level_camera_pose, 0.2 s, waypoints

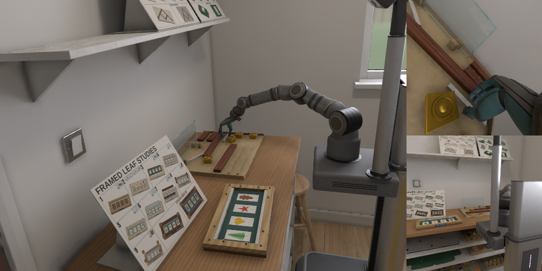R 79 672 1724, 0 100 0, -95 0 33, 17, tips 13 25 105, 18 54 105, 4 54 105. Base. Camera 702, -3 36 93, 100 7 0
R520668681500600500405500533017t500500500i500500500m500500500 B500500500

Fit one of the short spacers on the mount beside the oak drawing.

R521670681500600500406500533017m500499500 B501500500
